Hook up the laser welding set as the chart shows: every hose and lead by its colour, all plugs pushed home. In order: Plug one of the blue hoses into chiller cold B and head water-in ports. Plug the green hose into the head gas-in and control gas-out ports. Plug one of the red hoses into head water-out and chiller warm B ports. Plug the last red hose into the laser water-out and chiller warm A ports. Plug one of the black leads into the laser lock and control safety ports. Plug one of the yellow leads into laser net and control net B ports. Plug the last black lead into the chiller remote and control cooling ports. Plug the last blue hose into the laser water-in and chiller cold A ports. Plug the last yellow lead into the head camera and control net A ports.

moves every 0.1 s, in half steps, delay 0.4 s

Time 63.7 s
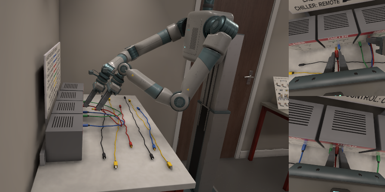C518 R418630578453587488476500597015e480550664 L445617538451587488475500597014e555591530

hold
hold
hold
R504496501500500500510
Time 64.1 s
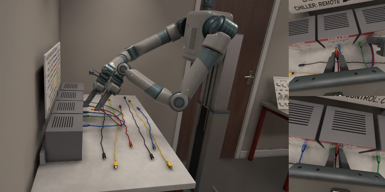C518 R418630579452587488475500597015e480550665 L445617538452587488475500597014e555591530

R504496501500500500506
hold
R502498500
hold
hold
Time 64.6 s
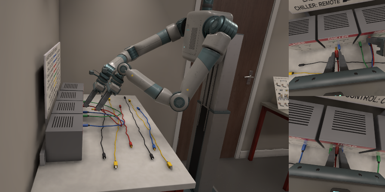C518 R418630579452587487475500597025e480550665 L445617538452587488475500597014e555591530

hold
hold
R521474507500508502500 L497494507
R539454516500518500500e494492513 L492490513
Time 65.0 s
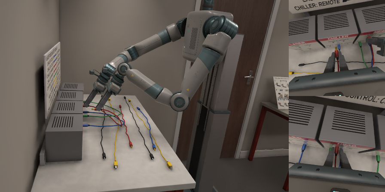C518 R418630579452587487475500597021e480550665 L445617538452587488475500597014e555591530

R556446533500530500500e498494523 L488488516
R561452551500538500500 L490488516
R562468567500544500500 L492492511
R559484576500548500500 L493494509
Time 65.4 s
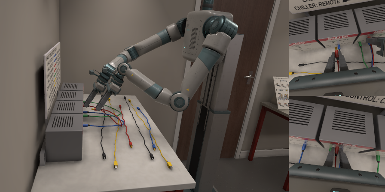C518 R420628579451587488477500597021e480550666 L444617538452587488475500597014e554590530

R556494580502550500500 L495494507
R554498582502550500500 L497494505
R554500582502548500500e520522525 L497494505
R554500582502548500500e521522527 L497496505
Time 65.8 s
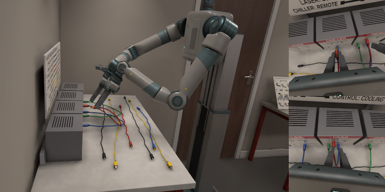C518 R429621587450587498498501600021e481551671 L443616541452587488475500597014e552590532

R556502584502548500500e521522527 L497496507
R556504582502550500500e525526526 L497498507
R556508582500550500500e527526526 L495500509
R556510582500550502500 L495504509
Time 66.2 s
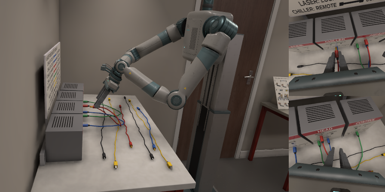C518 R437621600452587512525501597021e485555676 L442615542452587488475500597014e551589533

R558516582502548500500 L493506509
R556518580502548500500 L494508511
R556522580502548500500 L494510511
R556524580502548500500 L494512511
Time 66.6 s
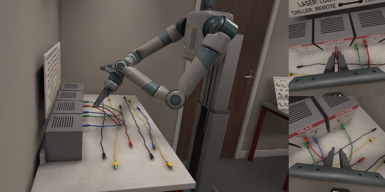C518 R446622614457587525550501586021e489560682 L441615543452587488475500597014e550589534

R558526580502548500500e538526532 L492514511
R557526578500548500500e538524534 L492514511
R557526576500548502500e534518535 L491514510
R554530572500548500500e528512534 L491518510
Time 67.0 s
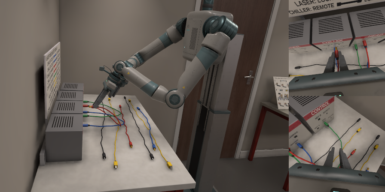C518 R455625627465587535572500570021e496565687 L439617545452587488475500597014e550589535

R546538559502548500500e524512520 L489530506
R533544543502548500500e521518505 L484544503
R522546525502540500500 L484548499
R514540510500532500500 L485544496
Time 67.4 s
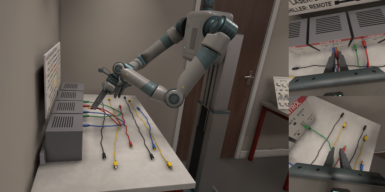C518 R464630639476587543588501548021e502568693 L437620546452587488475500597014e549588536

R509526503 L491528495
L497514496
R502502500
hold
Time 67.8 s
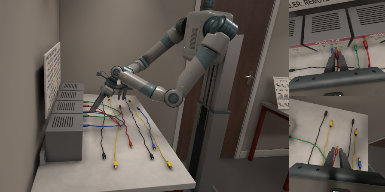C518 R469637646488587548597500525021e505571693 L435627547452587487475500597014e548588537

hold
hold
hold
hold
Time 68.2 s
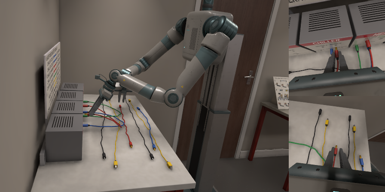C518 R469640647491587549598500519021e506572693 L434630547451587488475500597014e548588537

R502496498
hold
hold
R502498498
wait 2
L493498497
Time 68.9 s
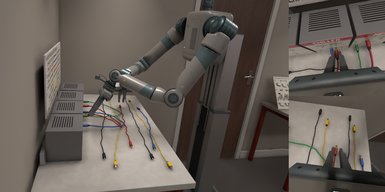C518 R469640646490587549598500519021e506572693 L434630547452587488475500597014e548588537

L485498496
L479498493
L477498494
L476498492
L479496493
L476496492
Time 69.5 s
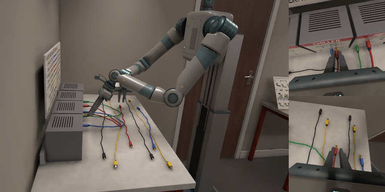C518 R469640646490587549598500519021e506572693 L432630546452587488475500597014e546587537

L476496492
L478496491
L478496491
L478496491
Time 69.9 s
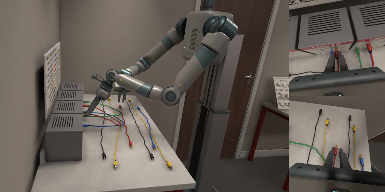C518 R469640647490587549598500519021e506572693 L429630546452587488475500597014e543585537

hold
hold
hold
L497496496
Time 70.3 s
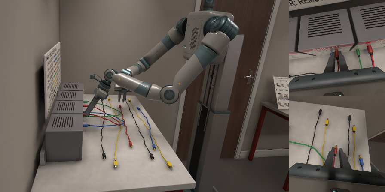C518 R469640647490587549598500519021e506572692 L427630545453588488475500597014e541584537

L506496499
L508496499
hold
hold
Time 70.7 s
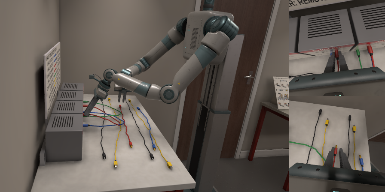C518 R469640646490587549598500519021e506572692 L427630545453588488475500597014e541584537

L506496499
hold
hold
L504496499500500500510
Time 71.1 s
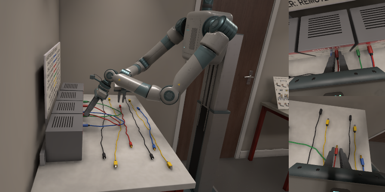C518 R469640646491587549598500519021e506572693 L427630545452587488475500597014e543585537

L504496499500500500506
hold
hold
hold
hold
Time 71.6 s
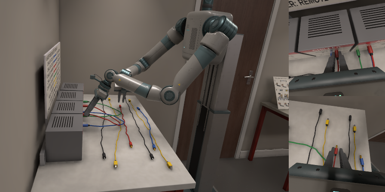C518 R469640646490587549598500519021e506572693 L427630545452587488475500597024e543585537

hold
hold
L522474500500492500500
L543452501500482500500
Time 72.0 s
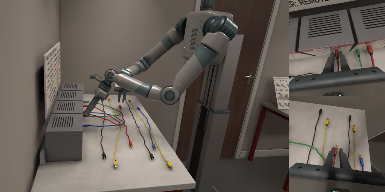C518 R469640646490587549598500519021e506572693 L428630545452587488475500597020e543585537

L563444492500470500500
L577454477500460500500
L583472462500454500500e539522518
L586486454500452500500
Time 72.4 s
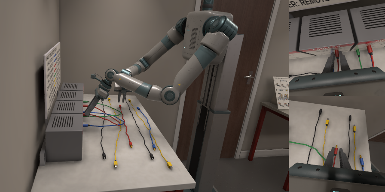C518 R469640646490587549598500519021e506572693 L430627545452587486472500596020e544586538

L585494448500450500500
L584498446500450500500
L584500446498450500500
L586502445498450498500
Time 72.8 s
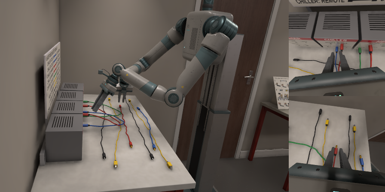C518 R469640647490587549598500519021e506572693 L442621541456587476451500587020e551590541

L587504447498450498500
L587510447500448498500
L587514447500448500500
L587518447500450500500e534510513
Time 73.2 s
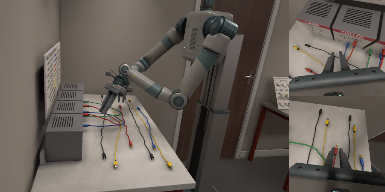C518 R469640646490587549598500519021e506572693 L455621532464587465429499571020e558593544

L587522447500450500500e534510509
L587524447498450498500
L587526447498450498500
L585528450498450500500
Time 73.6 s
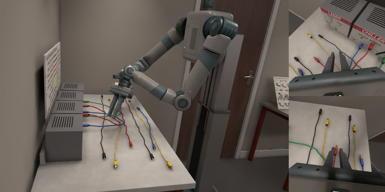C518 R469640646490587549598500519021e506572693 L469623524476587457412499548020e565595548

L585530450500452500500
L582532454500452500500
L571540462500452500500
L554546471500452500500
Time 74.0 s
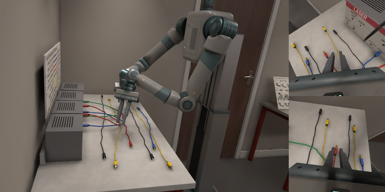C518 R469640646490587549598500519021e506572693 L483627516489587451402500522020e570597550

L536548482500458498500e490496512
L521542491500468498500e485496496
L510528496500480500500e488498490
hold
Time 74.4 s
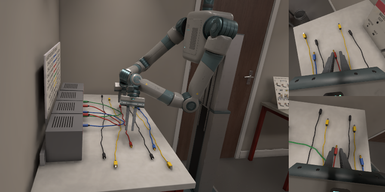C518 R469640646490587549598500519021e506572693 L494634509502587450400499495020e574598553

hold
hold
hold
hold
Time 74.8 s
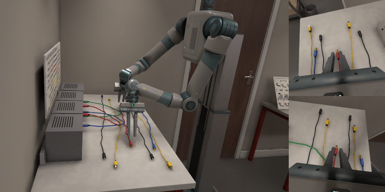C518 R469640646490587549598500519021e506572692 L496639508510587451402500481020e573597552

hold
R500512500 L500514498
R498526500 L500528498
R498538502 L500540498500502500500
R500542502 L500544500
R502542502 L500542500
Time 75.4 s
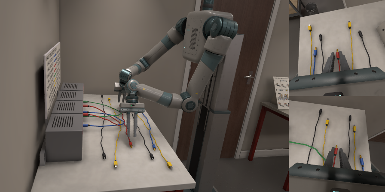C518 R469640646490587549598500519021e506572692 L496640508510587451402500480020e573597552

R502538500 L500538500
R502526500 L502526500
hold
hold
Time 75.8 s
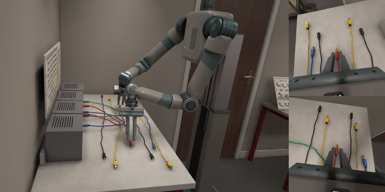C518 R469647647491587549598500519021e507574691 L496647508510587451402500481020e573598552

hold
hold
R502498500500500500480 L502498500500500500480
hold
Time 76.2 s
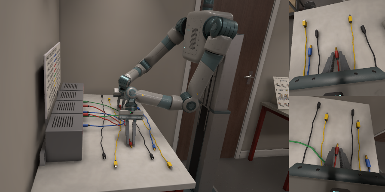C518 R469650647491587549598500519021e508575690 L496650508509587451402500481020e574598552

hold
hold
hold
hold
R501468496500496502500e487488506 L500470502500504500500
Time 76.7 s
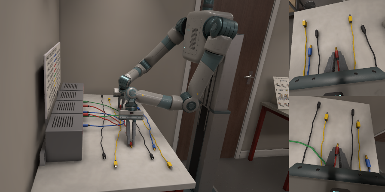C518 R469650647491587549598500519014e508575690 L496650508510587451402500481014e574598552

R503436491500490502500e480480513 L499438506500510500500
R502400488500484500500e469466519 L500402510500516500500
R505382481500480500500e438436518 L500382510500520500500
R498378464502472500500e409410503 L493380505500526500500e487494504
R493386442502466500500e397400478 L483390497500532498500e478494502
R482414414502460498500e410422446 L469416485500536498500e476494490
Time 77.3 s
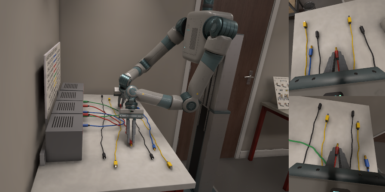C518 R469645646488587548597501522014e506572693 L495645509508587451401500484014e574598552

R474440391502458498500e430450420 L459440474498540498500e477496481
R469460371502454498500e446470403 L452460467498542500500e481496481
R466468364500452500500e453472396 L450470466500544500500e484496474
R465472362500452500500e448456395 L450474464500544502500
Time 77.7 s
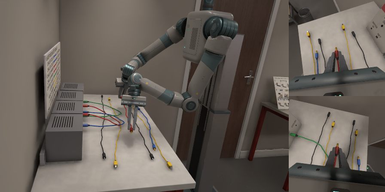C518 R468626640480587546592501538014e492559691 L494626510500587450400500500014e572597552

R465476362498452500500e451450397 L450476466500544502500
R465478362498452500500e459454397 L450480464500544502500
R465482362498452500500e472464401 L448482466500546500500
R465484362498452500500e480470404 L448486466500546500500
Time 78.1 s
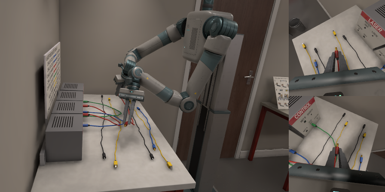C518 R462620620470586540580500560014e483553675 L486620505489587451403501523014e569597548

R465490362500452500500e487472405 L448490468500544500500
R465494362500452500500e493474406 L450496468500544502500
R465498362498452500500e497476409 L450498468500544502500
R465502362498452500500e502478413 L450502468500544502500
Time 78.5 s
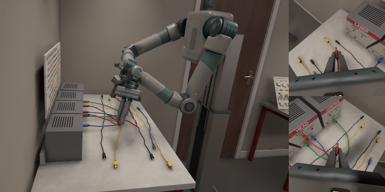C518 R456617597460586531561500579014e477547659 L477617499477587456412500547014e568596538

R467506361498452500500e511490415 L448506468500544502500
R467508361498450500500 L450508470500544500500
R467510361498450500500 L450508468500546500500
R468510363498450500500 L450510470500546500500
